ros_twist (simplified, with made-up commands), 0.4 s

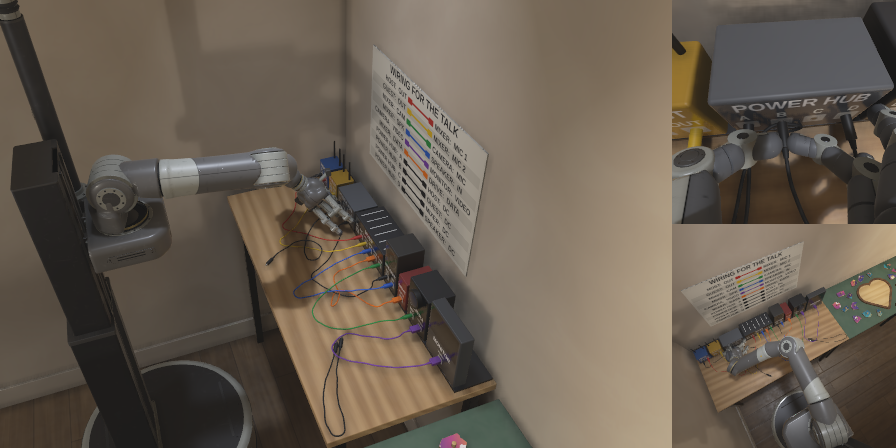R 742 241 44, 70 -8 -71, -14 -99 -2, 4, tips 0 -14 157, 30 95 176, 0 13 162, -30 96 176. Base. Camera 155 -1349 1382, 26 72 -64, 94 -35 -1

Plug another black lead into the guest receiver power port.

twist: {linear: {x: -0.010, y: 0.005, z: 0.000}, angular: {x: 0.00, y: 0.00, z: 0.00}}
gripper: {position: 0.000}
thumb: {thumb_x: 0.000, thumb_y: 0.000, thumb_z: 0.000}
index: {index_x: 0.000, index_y: 0.004, index_z: -0.001}
middle: {middle_x: 0.000, middle_y: 0.000, middle_z: 0.000}
ring: {ring_x: 0.000, ring_y: 0.003, ring_z: -0.001}
cmd_vel: {linear: {x: 0.000, y: 0.000}, angular: {z: 0.000}}
